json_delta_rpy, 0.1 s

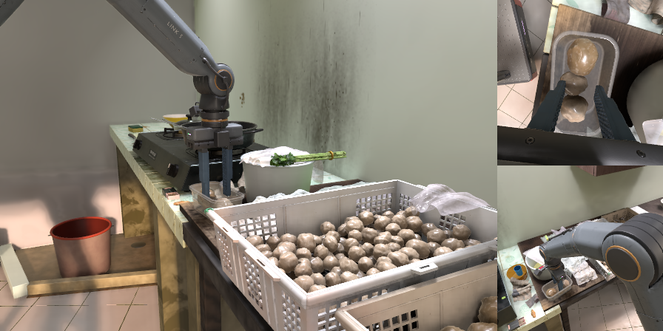R 644 -97 57, 0 0 -100, 97 -26 0, 46. Camera 24 -808 357, 70 68 -24, 70 -72 0

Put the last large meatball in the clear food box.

{"arm": {"position": {"x": 0.5, "y": -0.1, "z": 11.8}}}
